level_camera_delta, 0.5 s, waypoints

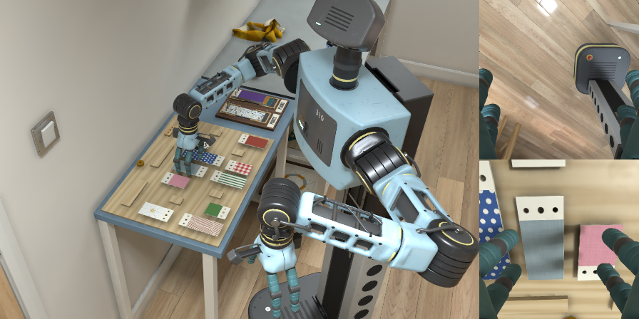R -145 1221 1336, -1 100 -2, -36 -2 -93, 72, tips 19 -43 131, 19 45 132, -19 45 131, -19 -45 132. L 78 892 632, 0 100 0, -35 0 94, 112, tips 19 66 131, 19 -66 131, -19 -66 131, -19 66 131. Base. Camera 1288, 1 67 74, 100 -2 0

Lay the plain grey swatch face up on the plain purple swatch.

R511520517502500499488t500503500i500494500m500494500r500506500 L499500500500500500500 B500500500
